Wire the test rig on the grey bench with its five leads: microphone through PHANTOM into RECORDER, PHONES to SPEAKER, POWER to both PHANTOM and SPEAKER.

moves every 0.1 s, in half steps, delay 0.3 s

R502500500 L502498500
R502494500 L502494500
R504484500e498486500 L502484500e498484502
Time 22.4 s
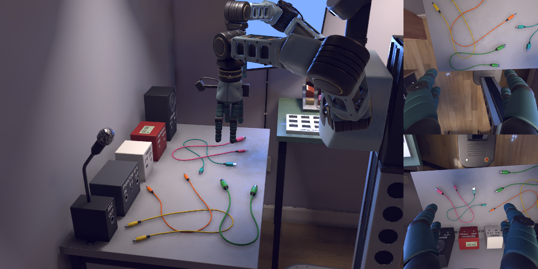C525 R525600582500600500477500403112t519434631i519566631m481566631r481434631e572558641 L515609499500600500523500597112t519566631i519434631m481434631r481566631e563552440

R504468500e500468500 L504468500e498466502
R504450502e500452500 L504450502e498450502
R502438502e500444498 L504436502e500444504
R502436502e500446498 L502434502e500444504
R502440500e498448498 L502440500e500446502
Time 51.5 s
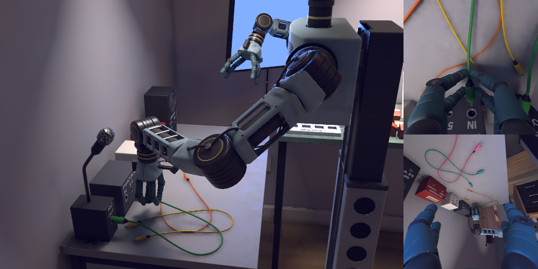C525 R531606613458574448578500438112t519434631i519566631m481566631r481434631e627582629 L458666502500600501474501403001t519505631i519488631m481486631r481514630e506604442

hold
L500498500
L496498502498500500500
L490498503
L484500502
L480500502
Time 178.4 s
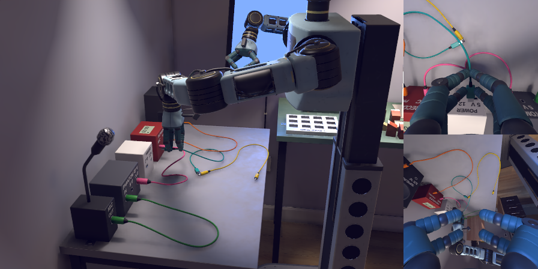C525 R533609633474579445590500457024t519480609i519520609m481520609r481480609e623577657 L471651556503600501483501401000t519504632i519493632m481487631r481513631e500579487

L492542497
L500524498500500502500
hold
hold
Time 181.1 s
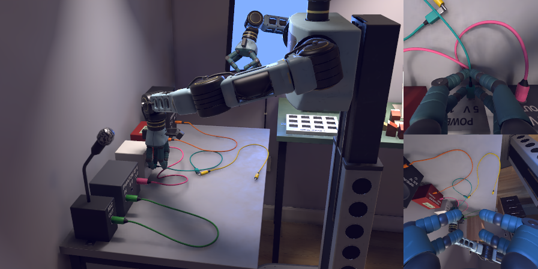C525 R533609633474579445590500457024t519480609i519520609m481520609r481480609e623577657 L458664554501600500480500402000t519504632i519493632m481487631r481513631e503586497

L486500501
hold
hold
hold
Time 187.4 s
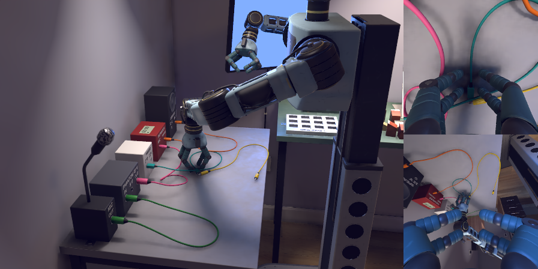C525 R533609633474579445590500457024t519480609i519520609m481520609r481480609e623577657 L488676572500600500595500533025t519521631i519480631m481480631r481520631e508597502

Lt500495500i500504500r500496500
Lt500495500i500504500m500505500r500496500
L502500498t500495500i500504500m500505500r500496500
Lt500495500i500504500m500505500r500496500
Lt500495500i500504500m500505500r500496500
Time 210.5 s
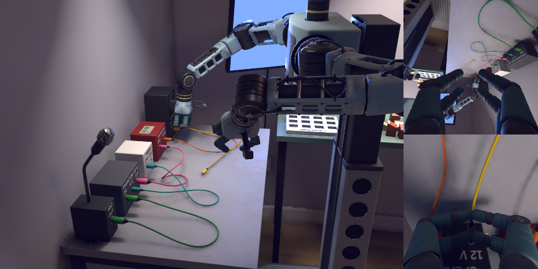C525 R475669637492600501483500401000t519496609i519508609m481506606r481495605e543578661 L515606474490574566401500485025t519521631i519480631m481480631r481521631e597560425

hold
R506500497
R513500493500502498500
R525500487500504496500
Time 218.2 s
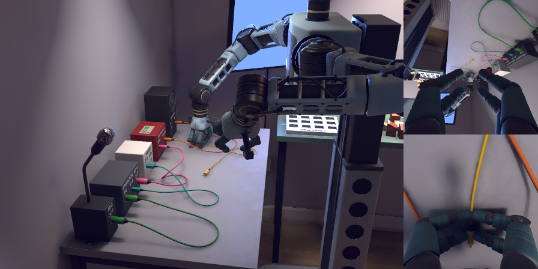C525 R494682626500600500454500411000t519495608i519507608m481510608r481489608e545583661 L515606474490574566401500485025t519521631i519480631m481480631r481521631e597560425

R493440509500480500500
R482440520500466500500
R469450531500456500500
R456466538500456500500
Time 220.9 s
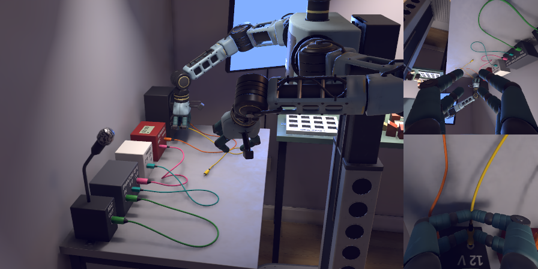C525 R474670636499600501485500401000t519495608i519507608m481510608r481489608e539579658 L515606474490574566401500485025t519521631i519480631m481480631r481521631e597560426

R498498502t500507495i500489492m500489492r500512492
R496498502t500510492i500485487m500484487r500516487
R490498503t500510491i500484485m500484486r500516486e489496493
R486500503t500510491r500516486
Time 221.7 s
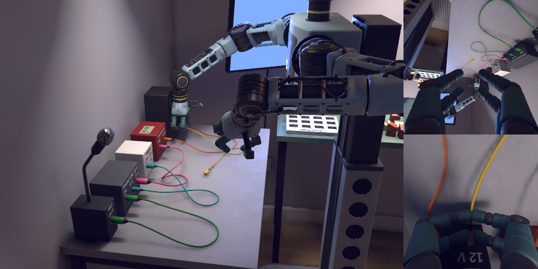C525 R473670637499600501485501401000t519496607i519506607m481510607r481490608e538579657 L516606474490574566401499485025t519521631i519480631m481480631r481521631e597560425

hold
R485500505
hold
Rt500510492
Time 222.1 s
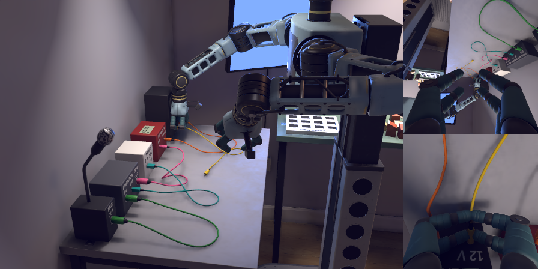C525 R472670637499600501485501401000t519496607i519506607m481510607r481490607e536579656 L516606473490574566401499485025t519521631i519480631m481480631r481521631e597560425

Rm500484487
Rm500485488r500515488
R492502503
R498502502
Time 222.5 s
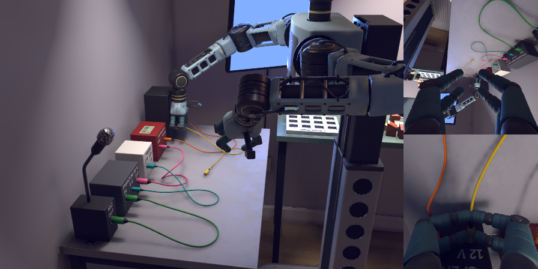C525 R472670637498600501485501401000t519496607i519506607m481509606r481491607e536579656 L516606473490574566401499485025t519521631i519480631m481480631r481521631e597560425

R504502500
hold
R504502500
hold
hold
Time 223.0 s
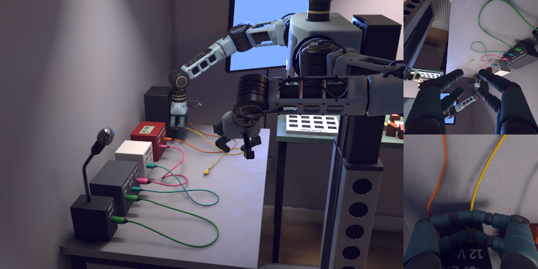C525 R472670637498600501484501401000t519496607i519506607m481509606r481491607e537579656 L515606474490574566401500485025t519521631i519480631m481480631r481521631e597560425

hold
R502504500498500498500t500508493i500487488m500487489r500513489
Rt500499498i500497495m500496496r500504496
Rt500489501i500509500m500507501r500493501
R502502500t500485502i500514502m500511503r500489503
R508496499t500485502i500515502m500512503r500488503
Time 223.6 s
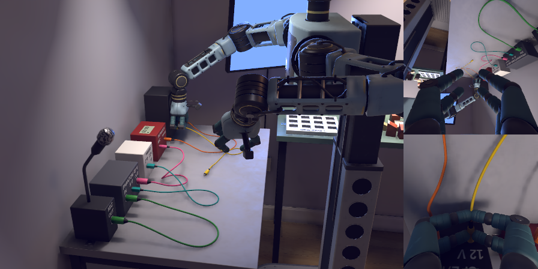C525 R472670637499600501484500401000t519495607i519506607m481509606r481491607e537579656 L515606474490574566401500485025t519521631i519480631m481480631r481521631e597560425

R521484496t500492501i500509502m500509503
R542462486t500498500i500504501m500504501r500497501
R559446472500498500500m500501500
R562448442500486500500m500499500
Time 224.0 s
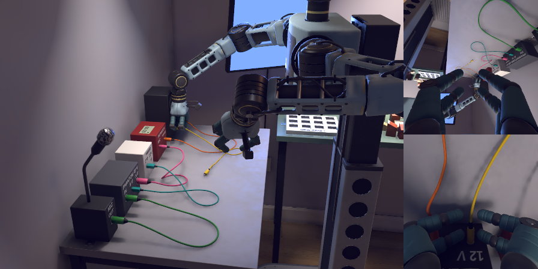C525 R473670637500600500484500401025t519479609i519520609m481520609r481480609e538579657 L515606474490574566401500485025t519521631i519480631m481480631r481521631e597560425

R559462414500472500500e511478511
R552478385500450498500
R550490366500432498500
R549498356500418498500i500499500
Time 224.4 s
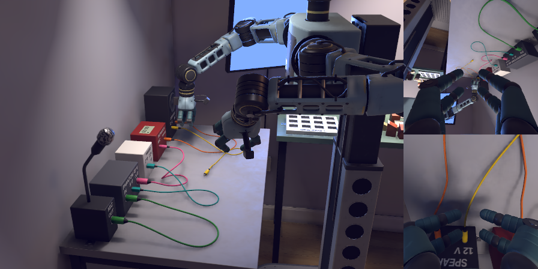C525 R482662629499600501491500400025t519480609i519521609m481521609r481479609e544574662 L516606474490574566401499485025t519521631i519480631m481480631r481521631e597560425

R549500354498414498500
R549500354498412498500e439508446
R549500354498412498500e434506435
R547508358500412500500
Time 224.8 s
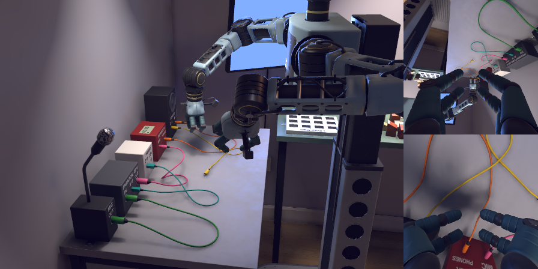C525 R490661605499600501534501406025t519480609i519520609m481520609r481479609e537575657 L515606474490574566401500485025t519521631i519480631m481480631r481521631e597560425

R546518364500416500500
R540538387498432500500
R531552417498450500500
R517552453498470500500
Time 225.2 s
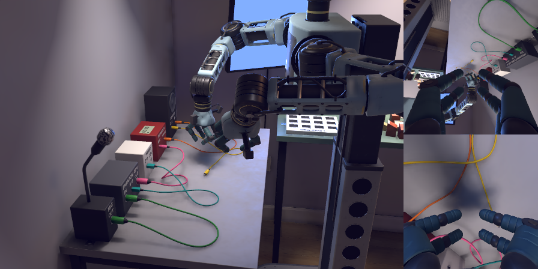C525 R498662581500600501576501435024t519480609i519520609m481520609r481479609e526577645 L515606473490574566401500485025t519521631i519480631m481480631r481521631e597560425

R510542481
R504524496
hold
hold
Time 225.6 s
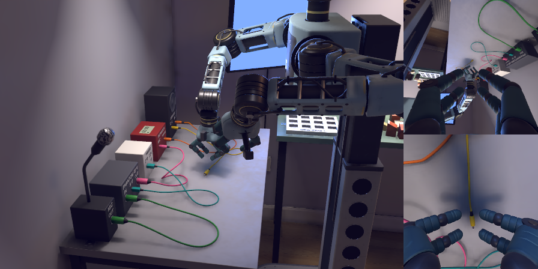C525 R502670570500600501589500454024t519480609i519520609m481520609r481479609e521582635 L515606473490574566401500485025t519521631i519480631m481480631r481521631e597560426

hold
R498506500500494500500
R496512498500488500500
R496526496498486500500
R498536498498488500500
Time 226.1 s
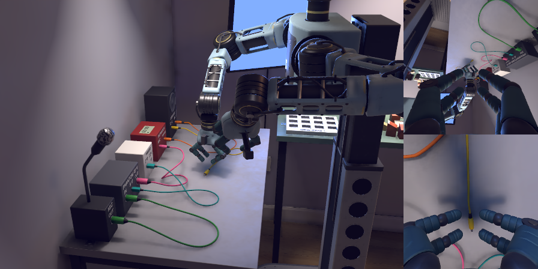C525 R502672570500600500589500454024t519480609i519520609m481520609r481479609e521583635 L515606473490574566401500485025t519521631i519480631m481480631r481521631e597560426

R500542500
R500542502
R502536500
R502526500
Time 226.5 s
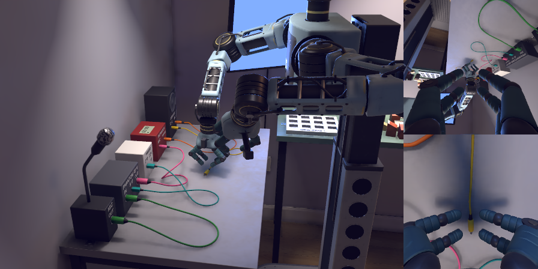C525 R501675569500600500592500461024t519480609i519520609m481520609r481479609e521585634 L515606473490574566401500485025t519521631i519480631m481480631r481521631e597560426

hold
Ri500501500
hold
hold
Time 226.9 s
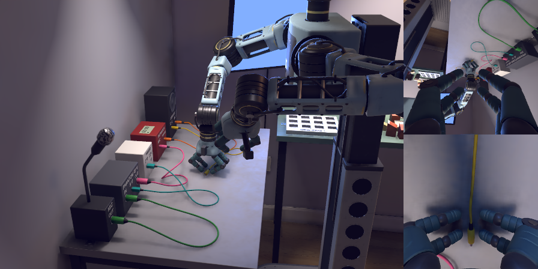C525 R501682569500600500592500462024t519480609i519520609m481520609r481480609e522588632 L515606473490574566401500485025t519521631i519480631m481480631r481521631e597560426

R502508502t500504501i500496501m500496501r500504501
hold
Rt500504501i500496501m500496501r500504501
Rt500504501i500496501m500496501r500504501
Rt500504501i500496501m500496501r500504501
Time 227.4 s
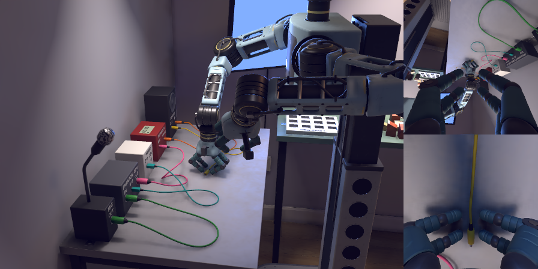C525 R501682569500600500592500462020t519482608i519518608m481518608r481481608e522588632 L515606473490574566401500485025t519521631i519480631m481480631r481521631e596560425

Rt500504501i500496501m500496501r500504501
Rt500504501i500496501m500496501r500504501
Rt500504501i500496501m500501501r500499501
Rt500504501i500496501
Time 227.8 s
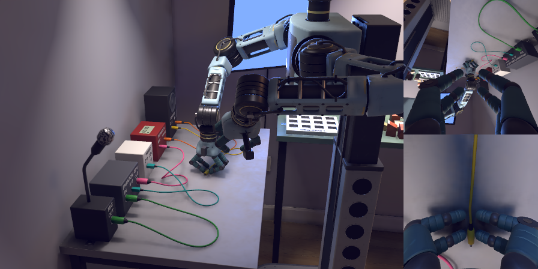C525 R501682568500600500592500462009t519487608i519513608m481513608r481486608e522589631 L516606473490574566401500485025t519521631i519480631m481480631r481521631e597560425

Rt500504501i500496501
Rt500504501i500496501
Ri500496501
Rt500502498i500496497m500496498r500504498
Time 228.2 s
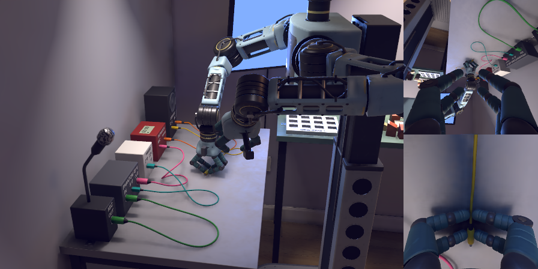C525 R501682568500600500592500462000t519492609i519509608m481512608r481487608e522588632 L516606473490574566401500485025t519521631i519480631m481480631r481521631e597560425

Rt500504496i500492494m500491495r500509495
Rt500507494i500489491m500488492r500512492
Ri500490493
Rt500506496m500490494r500510494
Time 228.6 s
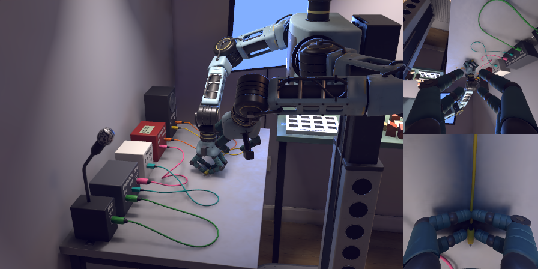C525 R501682568500600500592500462000t519494609i519508609m481512608r481488608e522589631 L516606473490574566401500485025t519521631i519480631m481480631r481521631e597560425

hold
R502500504
R502494502e496490500
R502476502r500509494
R502454502
R498434504500504500500
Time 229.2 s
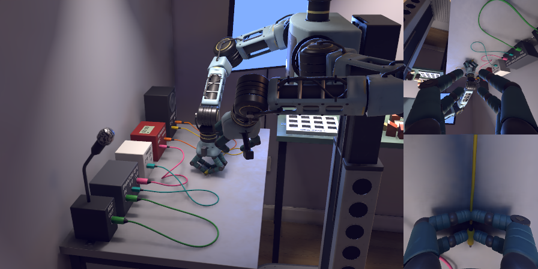C525 R501682568500600500592500462000t519495607i519507607m481511607r481489607e522589632 L515606473490574566401500485025t519521631i519480631m481480631r481521631e597560425

R491418507500512498500r500508495
R483412506498532496500
R476416504495558491500
R466426497493582489500i500490493
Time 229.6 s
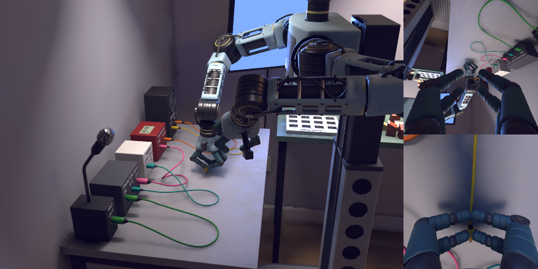C525 R501676569500600500592500461000t519495608i519507608m481509607r481490607e521585633 L515606473490574566401500485025t519521631i519480631m481480631r481521631e597560426

R455438491489596489500e501486508
R441456488487602489500t500506496e498492500
R429472485485604492500
R421488482484602494500
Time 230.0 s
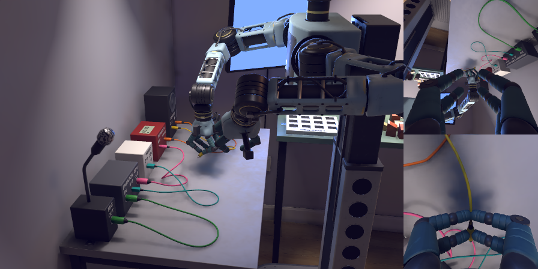C525 R497662569503600497578496437000t519494608i519506608m481509607r481491607e521579637 L515606473490574566401500485025t519521631i519480631m481480631r481521631e597560425

R415504481484600496500
R413520485486584499500
R416540495490560501500
R428552501494536503500
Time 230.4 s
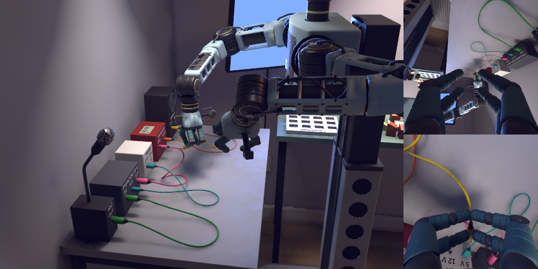C525 R484656566503599485521485403000t519494608i519506608m481509607r481491607e521580635 L515606473490574566401500485025t519521631i519480631m481480631r481521631e597560426

R447562505
R469558505e493522465
R485546505e496516476
R496528504
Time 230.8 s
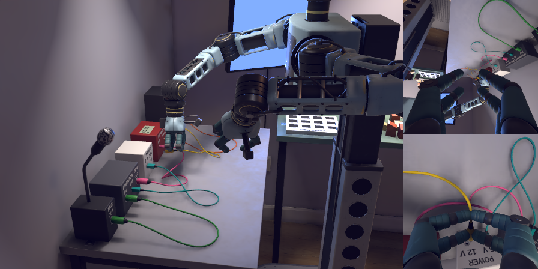C525 R471661564498598480487480403000t519494608i519506608m481509607r481491607e520584631 L515606473490574566401500485025t519521631i519480631m481480631r481521631e597560426

R502514502
hold
hold
hold
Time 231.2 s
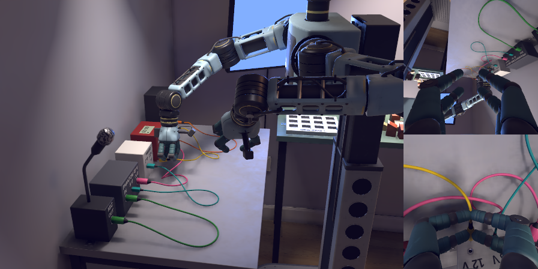C525 R466670565497598479485479403000t519494608i519506608m481509607r481491607e519588626 L515606473490574566401500485025t519521631i519480631m481480631r481521631e597560426

R500500502500502504500
R498498502501504506500
R496496502503506512500
R494496501502510516500
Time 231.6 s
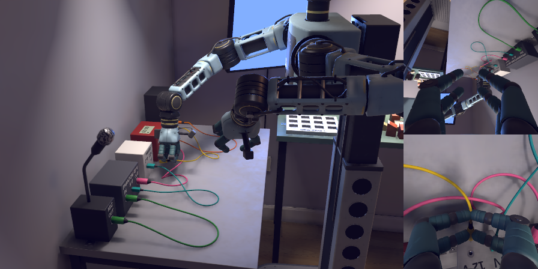C525 R466670564496598479485479403000t519494608i519506608m481509607r481491607e519588626 L515606473490574566401500485025t519521631i519480631m481480631r481521631e597560426

R494496501502508516500
R496498502503508512500
R498498502501504508500
hold
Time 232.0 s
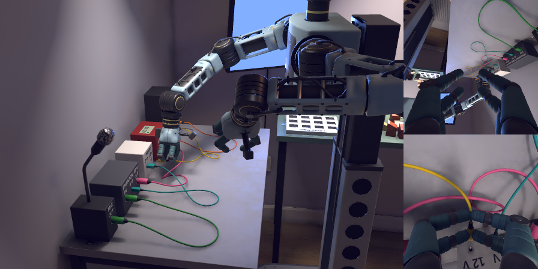C525 R465670564488597481483479404000t519494608i519506608m481509607r481491607e520587628 L515606473490574566401500485025t519521631i519480631m481480631r481521631e597560426

hold
hold
R500498502
hold
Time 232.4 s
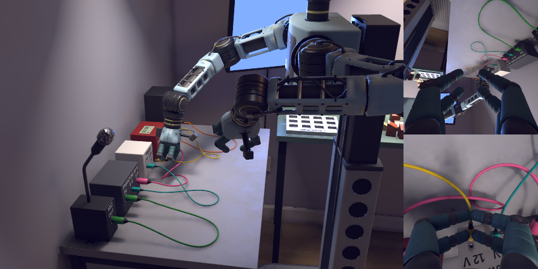C525 R464670565484597482482479404000t519494608i519506608m481509607r481491607e520587628 L515606473490574566401500485025t519521631i519480631m481480631r481521631e597560426

R496496502
R492496503500498500500
R487496505
R487498505
R487500505
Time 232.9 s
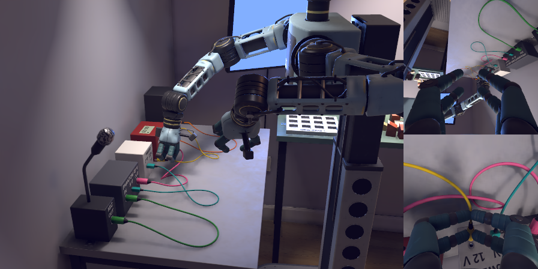C525 R464669565484597482482479404000t519494608i519506608m481509607r481491607e519587628 L515606473490574566401500485025t519521631i519480631m481480631r481521631e597560426

R487500505
hold
R494498503
hold
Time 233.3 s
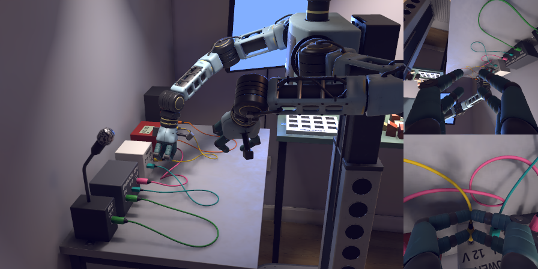C525 R461669565484597482482479404000t519494608i519506608m481509607r481491607e519587627 L515606473490574566401500485025t519521631i519480631m481480631r481521631e597560426

hold
hold
hold
hold
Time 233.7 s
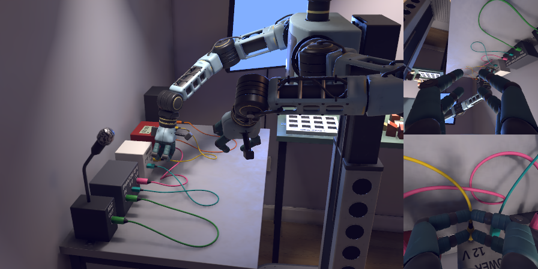C525 R460669565484597482483479404000t519494608i519506608m481509607r481491607e519587626 L516606473490574566401500485025t519521631i519480631m481480631r481521631e597560425

hold
hold
R500500502
R498500502
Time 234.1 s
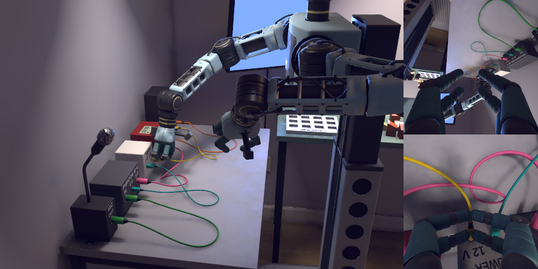C525 R460669565484597482483479404000t519494608i519506608m481509607r481491607e519587626 L515606473490574566401500485025t519521631i519480631m481480631r481521631e597560425

R494500503
R490500503
R490500503
R490502503
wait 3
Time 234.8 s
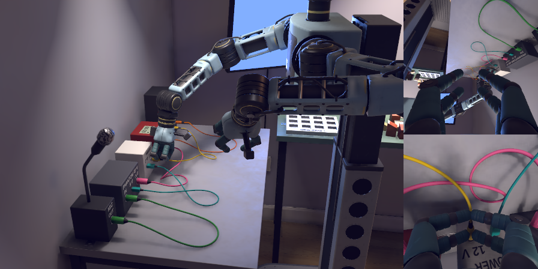C525 R459669565484597482482479404000t519494608i519506608m481509607r481491607e519588625 L516606473490574566401499485025t519521631i519480631m481480631r481521631e597560425

hold
R498500502
R496500504
hold
hold
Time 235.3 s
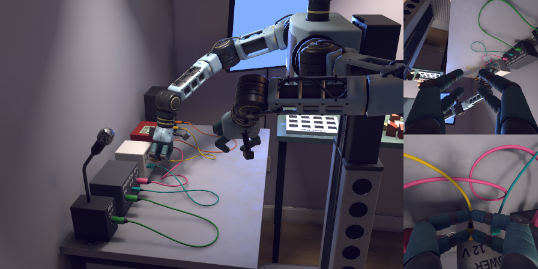C525 R458669566484597482482479404000t519494608i519506608m481509607r481491607e519588625 L516606473490574566401499485025t519521631i519480631m481480631r481521631e597560425

R500500502
R502500502
R504500500
R506500501
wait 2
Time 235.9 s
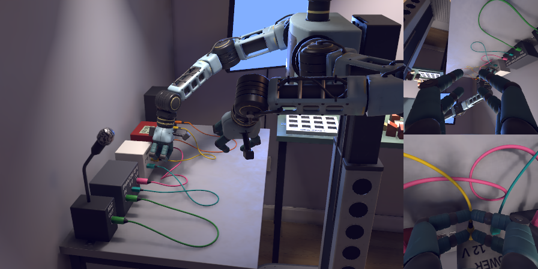C525 R458669566484597482482479404000t519494608i519506608m481509607r481491607e519588625 L515606473490574566401500485025t519521631i519480631m481480631r481521631e597560425

hold
hold
hold
hold
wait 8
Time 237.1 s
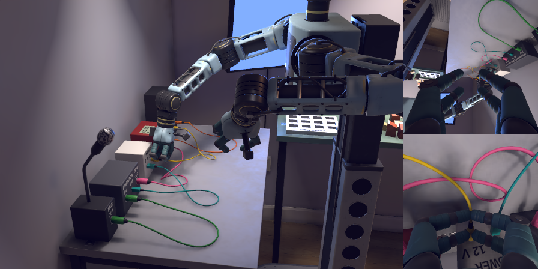C525 R459669566484597482482479404000t519494608i519506608m481509607r481491607e519588625 L515606473490574566401500485025t519521631i519480631m481480631r481521631e597560426

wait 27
Ri500491494m500492495
R500500502t500499499i500499497m500499498r500502498
Rt500489500i500510500m500508501r500492501
R502498502t500484501i500517501m500514502r500486502
R512488499t500484501i500517501m500515502r500485502
R526474497t500491501i500511501m500509501r500491501
R553448491i500504500
R578424488502500498500e505454549
